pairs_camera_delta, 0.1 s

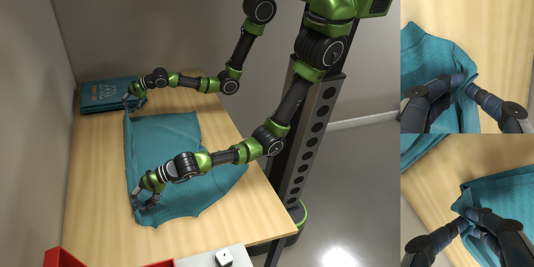R -359 -121 1418, -48 78 41, 88 41 25, 0, tips 0 -6 144, 12 4 147, -12 4 145. L -220 257 1018, -50 77 38, -84 -35 -41, 0, tips 0 3 144, 12 -10 146, -12 -10 146. Base. Camera 1716, 1 -77 -64

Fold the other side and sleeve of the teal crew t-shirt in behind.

R: position x=+13 y=+7 z=+11 rotation rx=+0.0 ry=+0.0 rz=-0.1 thumb thumb_x=+0 thumb_y=+30 thumb_z=-21 index index_x=+0 index_y=-27 index_z=-17 middle middle_x=+0 middle_y=-24 middle_z=-14 | L: position x=+1 y=+1 z=+3 rotation rx=+0.0 ry=+0.3 rz=-0.4 thumb thumb_x=+0 thumb_y=-29 thumb_z=-21 index index_x=+0 index_y=+25 index_z=-13 middle middle_x=+0 middle_y=+26 middle_z=-14 | base forward=+0 left=+0 turn_left=+0.0
